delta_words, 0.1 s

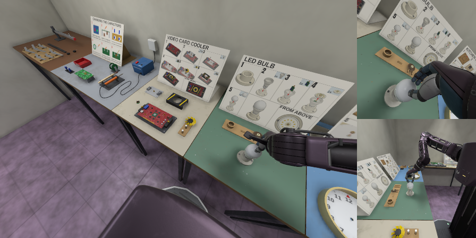R 304 425 185, 0 100 0, 69 0 72, 18, tips 12 24 105, 20 54 106, 5 54 105, -9 34 55, -18 33 50. Base. Camera 550, 0 80 60, 100 0 0

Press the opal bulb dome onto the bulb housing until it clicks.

R left 1 down 9 open 1t500500500i500500500m500500500r500500500l499500500 B500500500
